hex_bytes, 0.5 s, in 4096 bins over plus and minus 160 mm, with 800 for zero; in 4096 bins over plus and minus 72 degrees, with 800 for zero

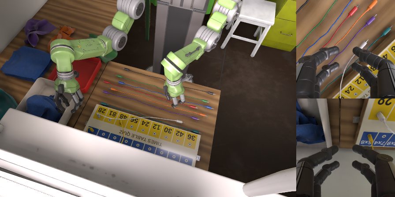R -323 779 381, -9 89 -46, 98 0 -20, 26, tips 18 -21 147, 18 21 147, -18 21 146, -18 -21 147. L 143 829 449, 14 99 -7, 41 -12 -90, 25, tips 18 21 146, 18 -20 147, -18 -21 146, -18 21 146. Base. Camera 942, 2 88 48, 100 -2 0

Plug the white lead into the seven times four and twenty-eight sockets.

800800800800800800CB68008008008008008008008008008008008007E296687F6FCA4FA23CC6800800800800800800800800800800800800800800800
